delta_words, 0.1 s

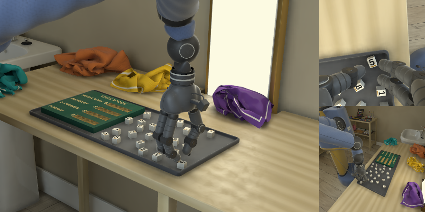R 63 577 1197, 0 100 0, -80 0 -61, 22, tips 0 -23 177, 15 21 178, -15 21 178. Base. Camera 629, 1 36 93, 100 -2 0

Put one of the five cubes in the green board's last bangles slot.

R right 1 tipaway 0 close 3t500503499i500498499m500498499 B500500500
